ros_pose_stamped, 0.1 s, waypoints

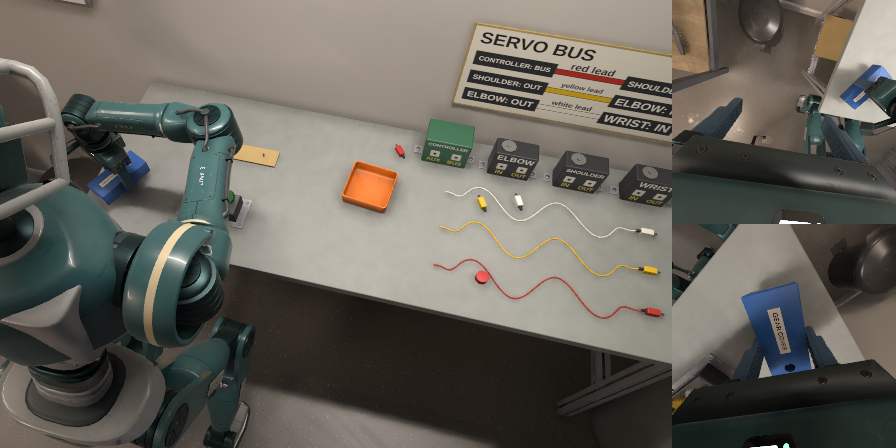R 364 147 53, 0 0 -100, 40 91 0, 55. L 332 395 268, 0 0 -100, 0 -100 0, 110. Base. Camera -179 -498 1031, 48 11 -87, 24 -97 1
right_pose: {position: {x: 0.3644, y: 0.1465, z: 0.0534}, orientation: {x: -0.207, y: -0.978, z: -0.002, w: 0.002}}
right_gripper: {position: 0.0553}
left_pose: {position: {x: 0.3324, y: 0.3950, z: 0.2680}, orientation: {x: 1.000, y: 0.000, z: 0.000, w: 0.000}}
left_gripper: {position: 0.1100}
base: {forward: 0.0000, left: 0.0000, turn_left: 0.000}

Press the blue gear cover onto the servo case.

right_pose: {position: {x: 0.3620, y: 0.1150, z: 0.1134}, orientation: {x: -0.265, y: -0.964, z: -0.004, w: 0.002}}
right_gripper: {position: 0.0454}
left_pose: {position: {x: 0.3324, y: 0.3950, z: 0.2681}, orientation: {x: 1.000, y: 0.000, z: 0.000, w: 0.000}}
base: {forward: 0.0004, left: 0.0005, turn_left: 0.001}
